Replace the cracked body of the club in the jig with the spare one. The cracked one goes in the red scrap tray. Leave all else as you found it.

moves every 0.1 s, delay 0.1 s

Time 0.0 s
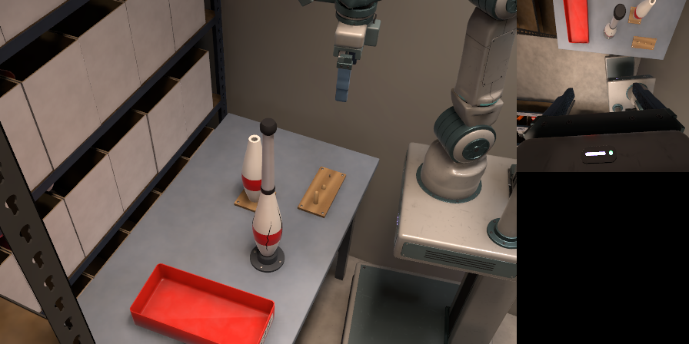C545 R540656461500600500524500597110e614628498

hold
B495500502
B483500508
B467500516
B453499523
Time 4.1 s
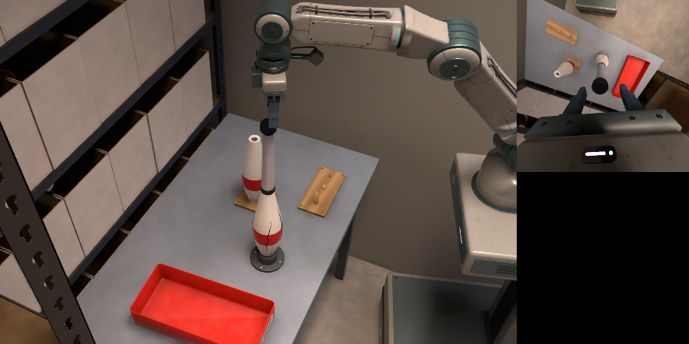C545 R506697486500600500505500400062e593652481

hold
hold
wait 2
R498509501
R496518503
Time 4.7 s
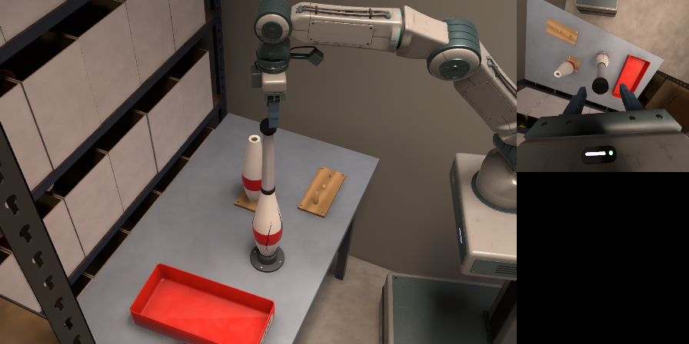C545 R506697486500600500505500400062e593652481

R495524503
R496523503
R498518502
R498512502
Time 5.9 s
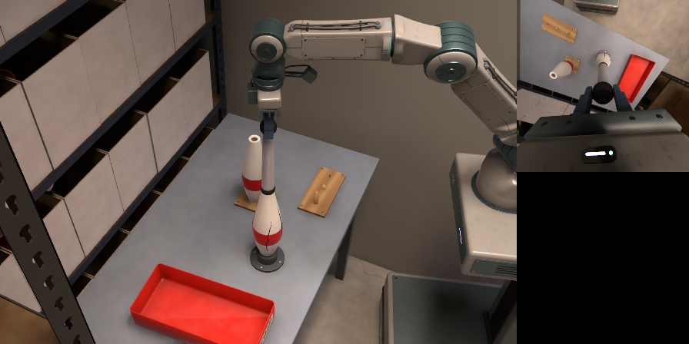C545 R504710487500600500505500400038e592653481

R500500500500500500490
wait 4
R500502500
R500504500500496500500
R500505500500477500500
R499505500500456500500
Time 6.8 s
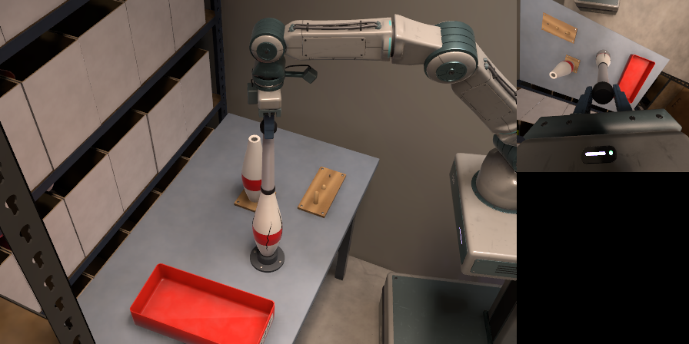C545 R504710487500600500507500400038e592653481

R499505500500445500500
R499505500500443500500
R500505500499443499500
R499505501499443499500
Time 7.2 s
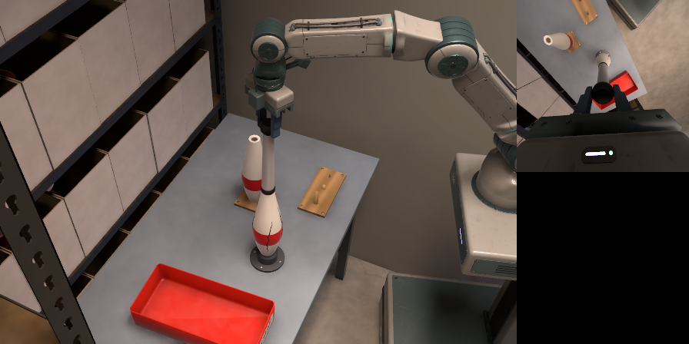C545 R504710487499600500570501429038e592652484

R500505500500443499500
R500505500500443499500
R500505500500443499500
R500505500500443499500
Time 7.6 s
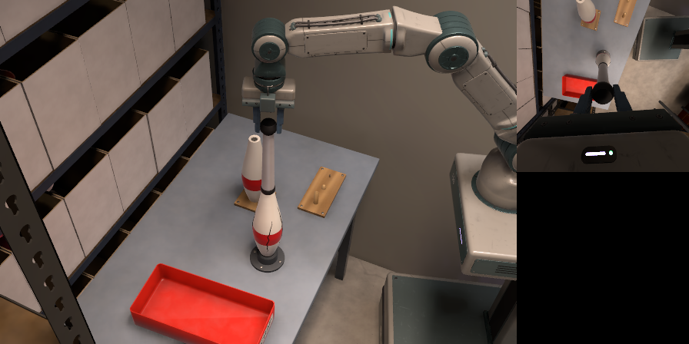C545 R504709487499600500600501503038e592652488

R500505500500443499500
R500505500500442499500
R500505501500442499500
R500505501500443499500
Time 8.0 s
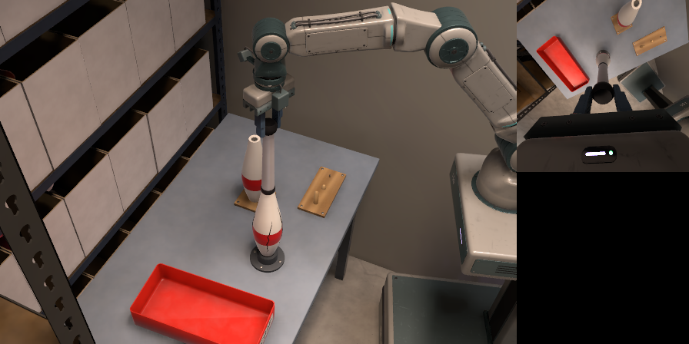C545 R504709487499600500565501576038e592651492

R500505500500443499500
R499505500501443499500
R499505500501443499500
R500505501501443499500
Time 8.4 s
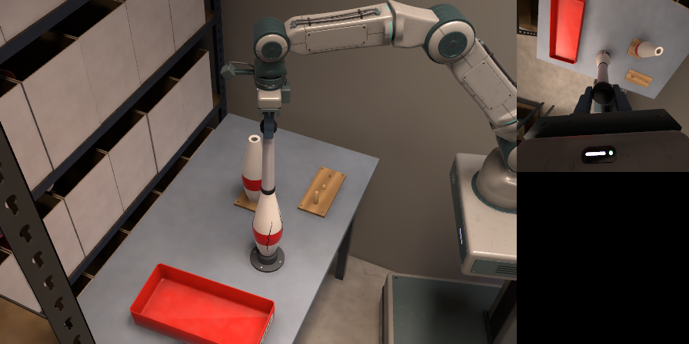C545 R504709487499600499488501599038e592652496

R500505501501443499500
R500505501500443499500
R499505501500443499500
R499505500500443500500
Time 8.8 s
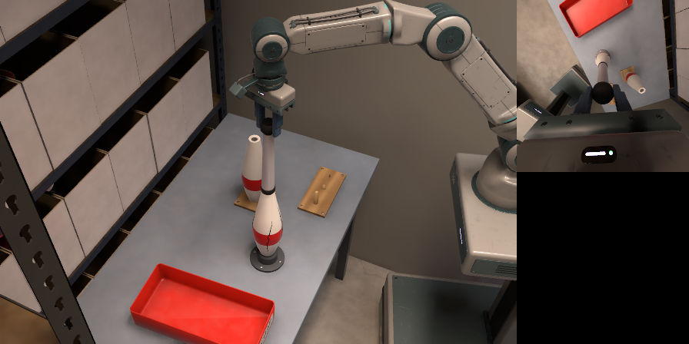C545 R504709487500600500419500559038e591653500

R500505500500443500500
R500505500500442499500
R499505500500442499500
R499505501500443499500
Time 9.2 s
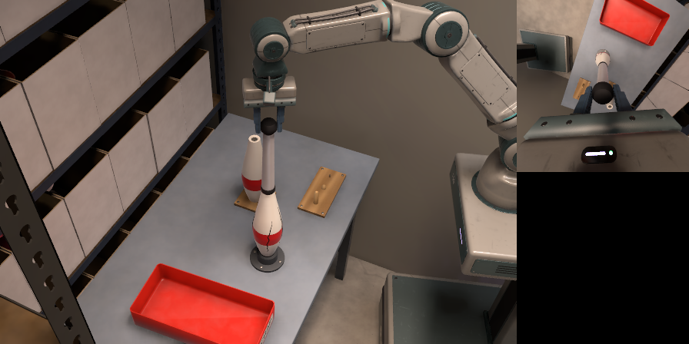C545 R504709487499600500402499480038e591654503

R500505501500443499500
R500505501500443499500
R500505500500443499500e496506514
R500505500500445499500e496507513
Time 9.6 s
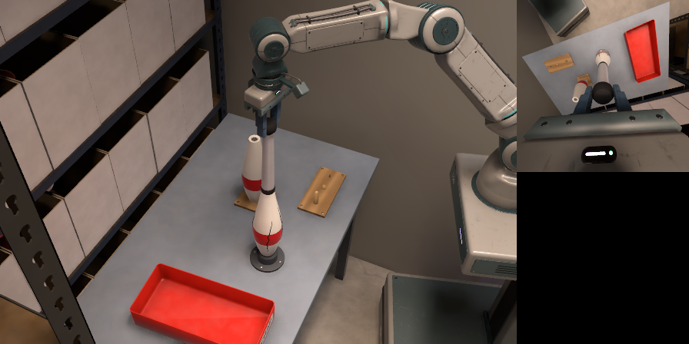C545 R504709487499600500448499414038e590655507

R500505501500459499500
R500505501500474499500
R500505500500481499500
R500506500500482499500e496507510
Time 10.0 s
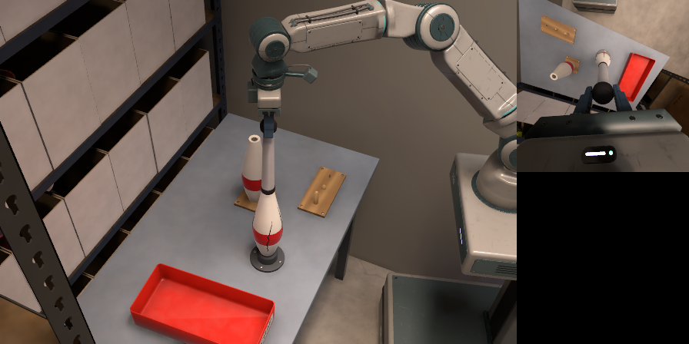C545 R504709487500600500506500400038e589657511

R500507500501482499500e490517522
R499507500500483499500e484531532
R498506502500486499513e483536531
R499506502499492500500e489523520
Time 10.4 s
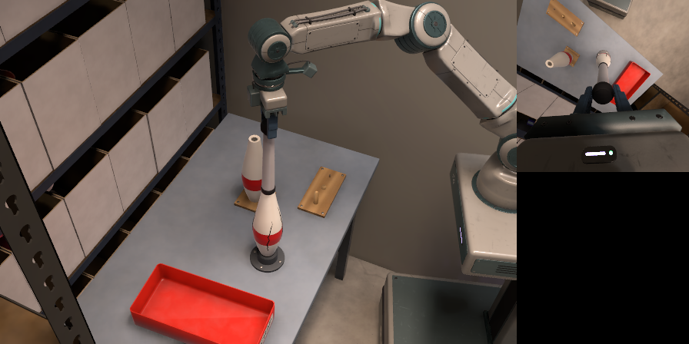C545 R504709487500600500531500405038e585663518

Re497508509
hold
R500499500500509500500
R499499500500530500500
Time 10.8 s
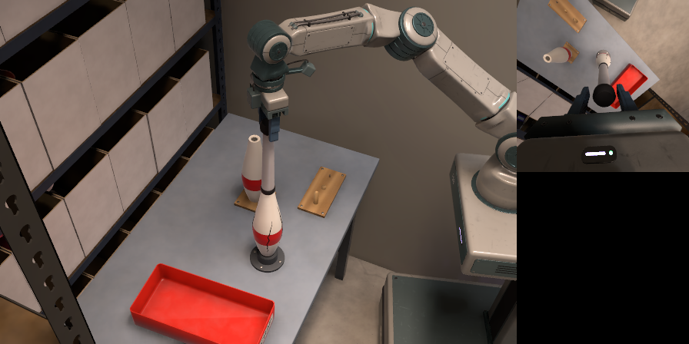C545 R504711487500600500538500407051e583669524

R500497500500548500500
R501497500501555500500
R500498500501556500500e503493493
R500498500500556500500
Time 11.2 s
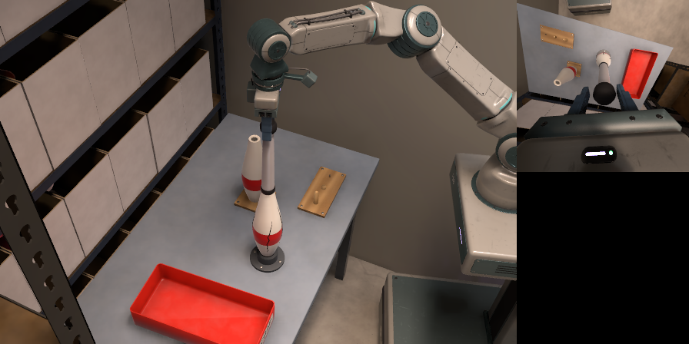C545 R504710487500600500480500402051e584666521

R500498500500556500500
R500498500500557500500
R500499499500557500500
R500500500501556500500e503494493
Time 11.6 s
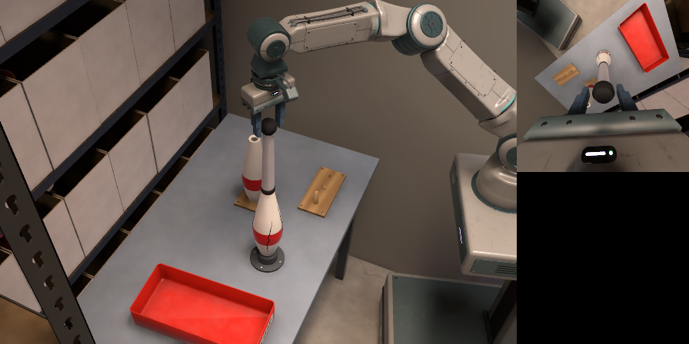C545 R504709487500600500414500449051e586662518

R500500501501556500500
R500500500500556500500
R500500499500556501500
R501500500501556500500
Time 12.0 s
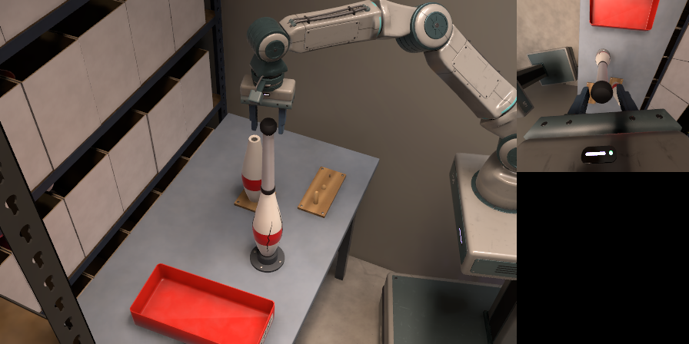C545 R504709487500600500404500528051e587659514

R500500500500557500500e502495493
R500500500500557500500
R500500501500556500500
R500499500500556500500
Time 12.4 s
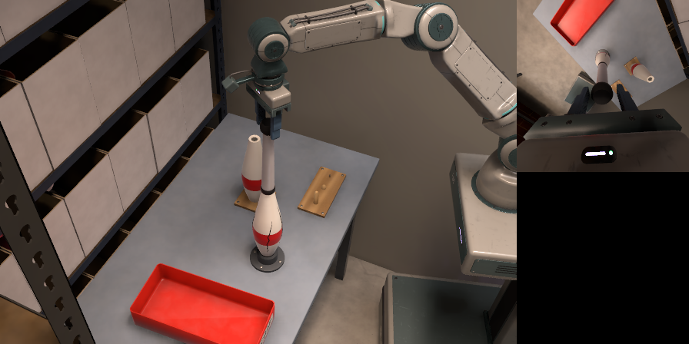C545 R504709487500600500456500590051e589657511

R500499500500556500500
R500500500500556500500
R500500500501556500500e503498493
R500500500501556500500
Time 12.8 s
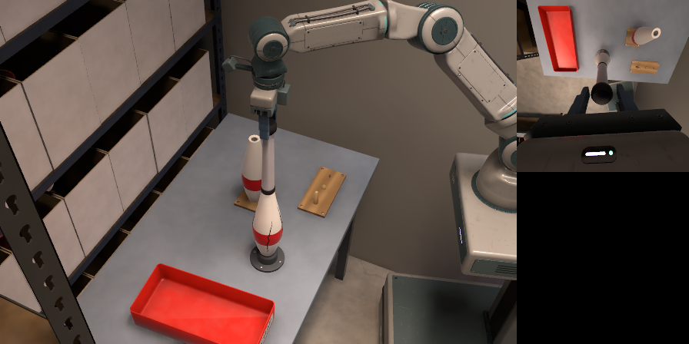C545 R504709487500600500536500593051e590655506

R500500500500557500500
R500499500500557501500
R500500500500556501500
R501500500500556500500
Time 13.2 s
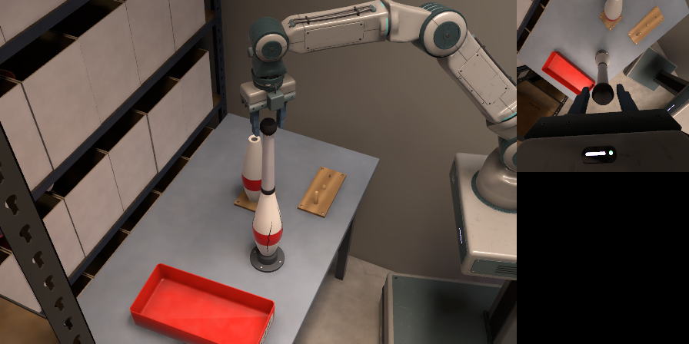C545 R504709487500600500593500536051e591653503

R501500500500556500500
R500500500500556500500e500499493
R500500500500556500500
R500500500500557500500
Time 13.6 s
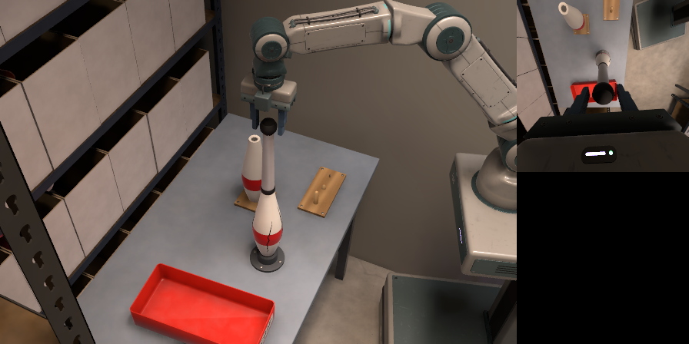C545 R504709487500600500590500456051e591652499

R500500500501550500500
R500500500501535500500
R500500500500522500500
R500499500500517500500
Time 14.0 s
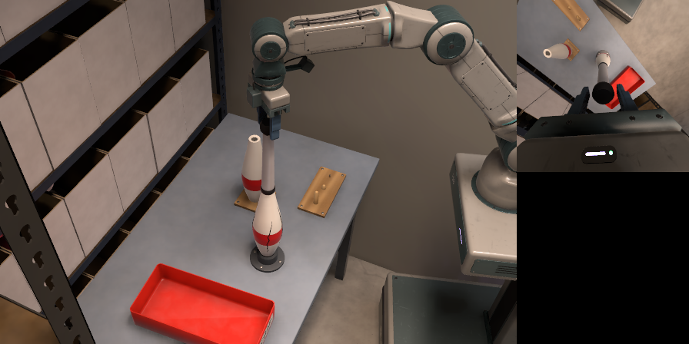C545 R504709487500600500541500409051e592652495

R500500500500516500500
R500501500500515500500e500500482
R500501500500515500500e500501467
R500498498500513500500e500502466
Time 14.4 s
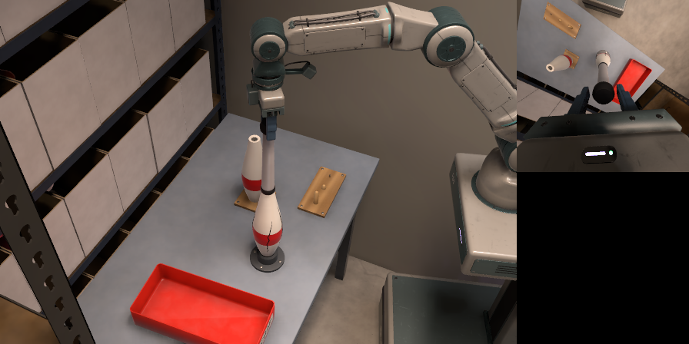C545 R504710488500600500517500402051e592652492

hold
R500500502500502500500
hold
R500500500501500500460
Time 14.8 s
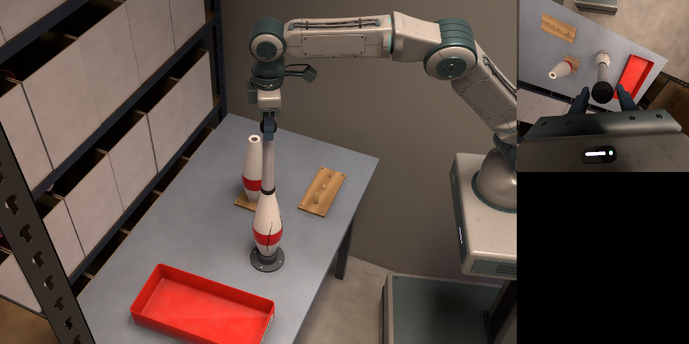C545 R504709487500600499506499400051e592652483

R500500500501500500460
R500500500500500500460
R500500500500500500490
R500500500500500500490
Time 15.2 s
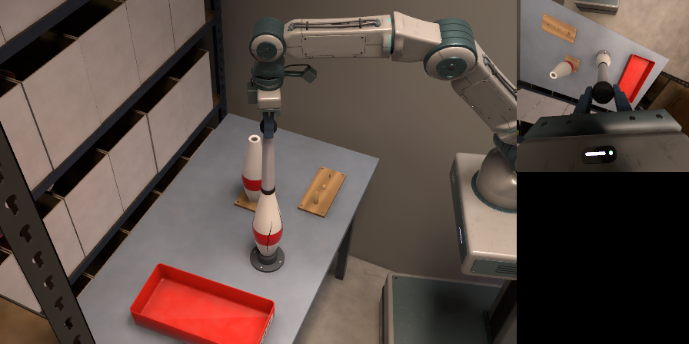C545 R504709487500600500505500400038e592652483

R500500500500500500490
hold
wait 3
R501502500
R501504500500496500500
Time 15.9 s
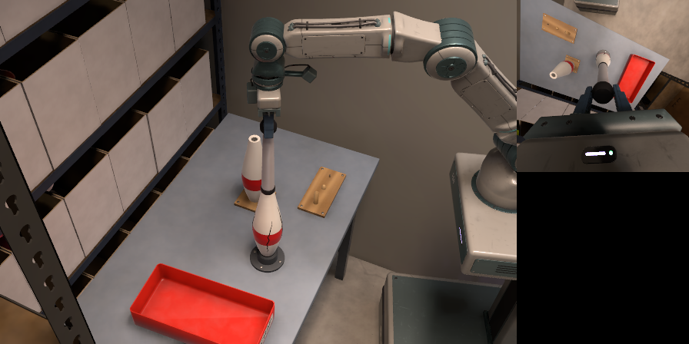C545 R504709487500600500505500400038e592653483

R500504500500477500500
R499504501500457500500
R499504501499446500500
R500504501499443500500
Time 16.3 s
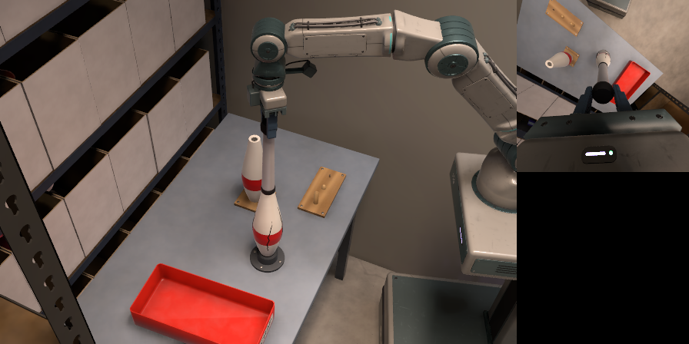C545 R504709487500600500536500407038e592652484

R500504500500443499500
R499504500500443499500
R499504501500443499500
R500504501500443499500
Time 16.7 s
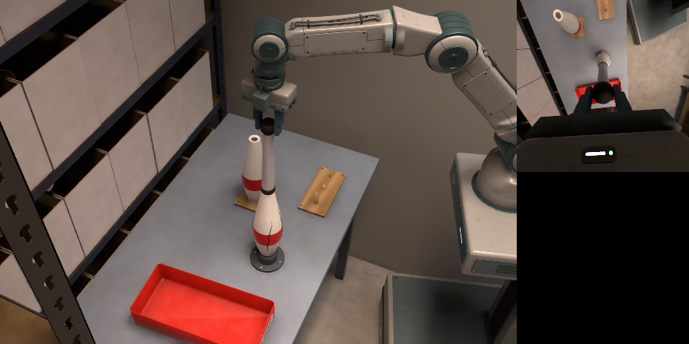C545 R504709487500600500593501463038e592652488

R500504501500443499500
R500504500500443499500
R500504500500443499500
R501504501500443499500
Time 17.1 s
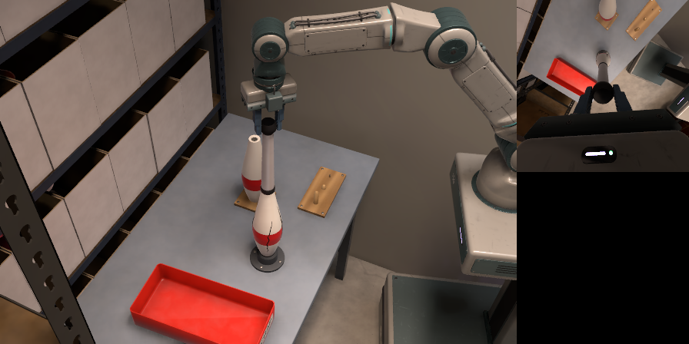C545 R504709487499600500590501543038e592651492

R500504501500442499500
R500504501500442499500
R500504501500443499500
R500504501500443499500
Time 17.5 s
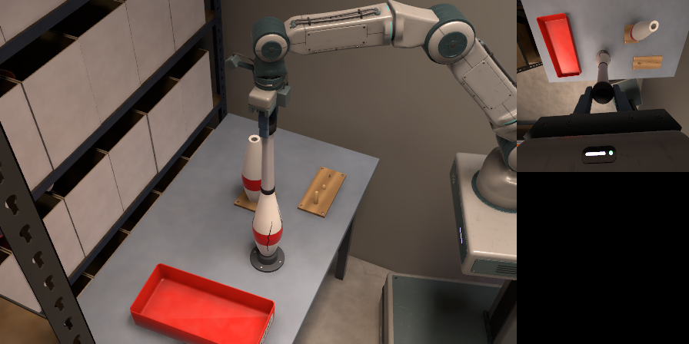C545 R504709487499600500529501596038e592651496

R500504501501443499500
R500504501501443499500
R500504501501443499500
R500504501500443500500
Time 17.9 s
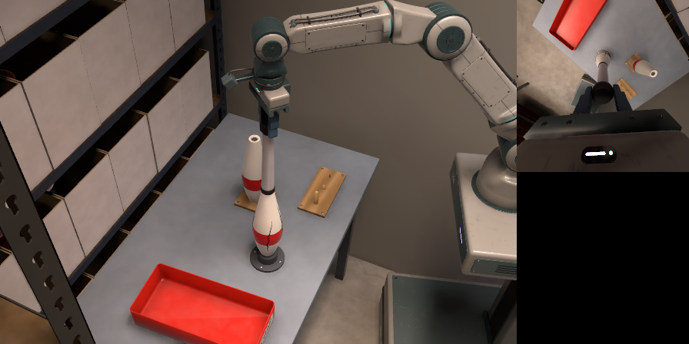C545 R504709487500600500449500586038e591652499

R499504501500443500500
R499504500500443500500
R499504500500443500500
R500504501500443500500
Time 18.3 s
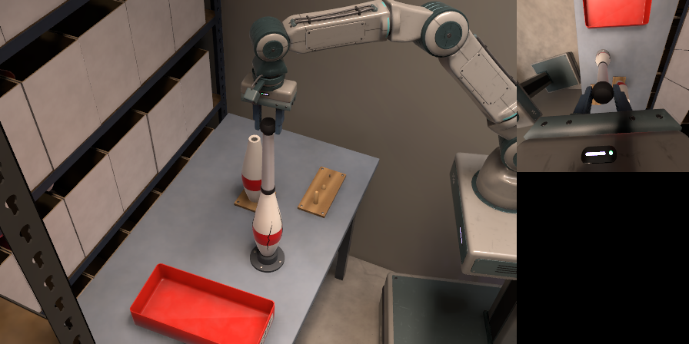C545 R504709487500600500402500521038e591653503

R500504501500443500500
R500504501500443499500e496507513
R499504500500443499500
R499504501500443499500
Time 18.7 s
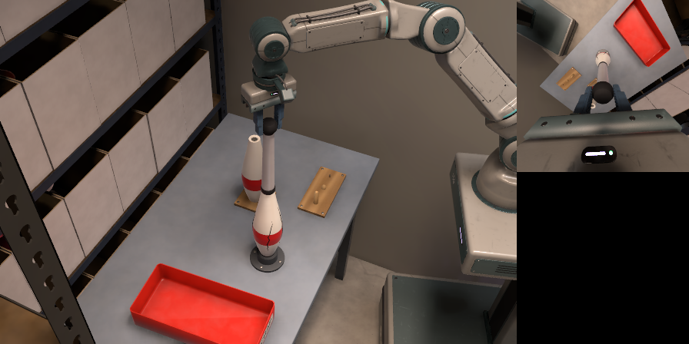C545 R504709487500600500418500442038e590655507

R500504501500443500500
R500504501500445500500
R500504501500459499500
R500504501500474499500
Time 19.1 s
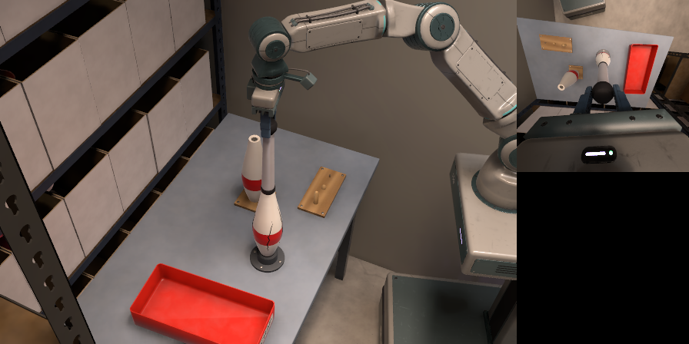C545 R504709487499600500486500401038e589657511

R500504501500481499500
R500504501500483500500e497505507
R500505500500483499500e493514516
R500506499500483499500e486527528
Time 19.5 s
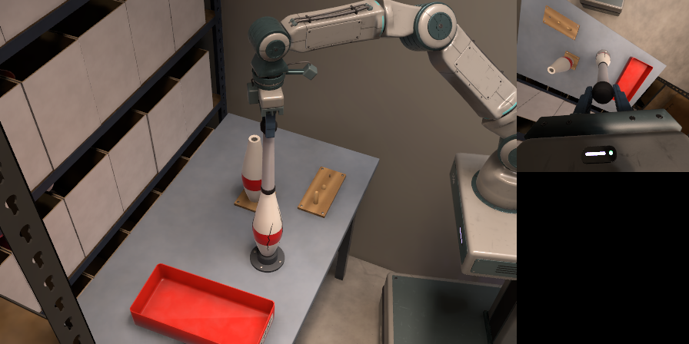C545 R504709487500600500518500402038e588658513

R499505501500485499513e484533530
R498505503500492500500e489524521
R499504502
hold
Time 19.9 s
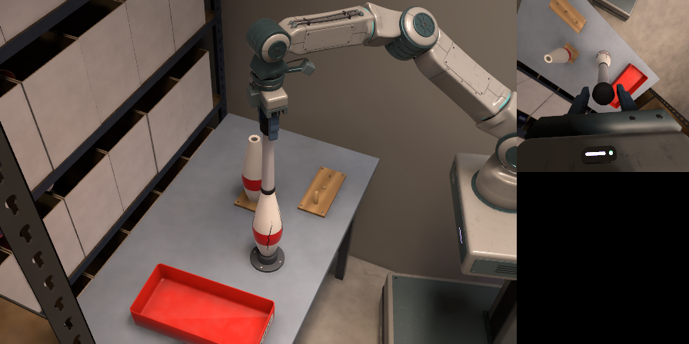C545 R504710487500600500537500407051e583669523

R501499500500506500500
R500500501500527500500
R500499500500547500500
R500497499500555500500
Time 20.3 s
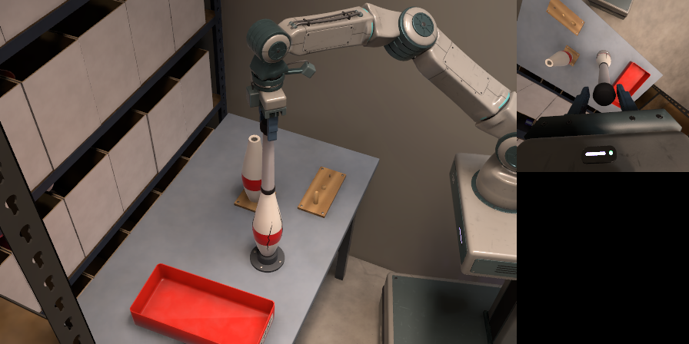C545 R504710488500600500522500402051e583668523

R500498500500556500500e504493494
R500498500500556501500
R500499500500556500500
R501498500500556500500
